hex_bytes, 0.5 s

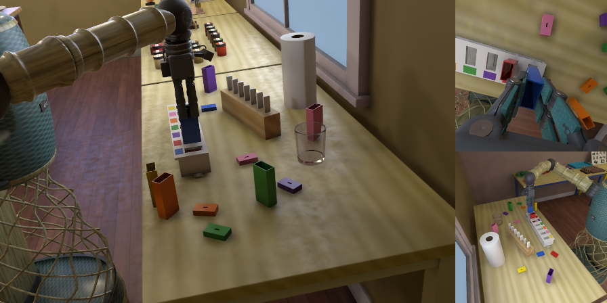R -147 429 1116, 0 100 0, 16 0 -99, 24. Camera 604, -5 45 89, 99 11 0

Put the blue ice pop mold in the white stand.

7F88038718008077EDD36
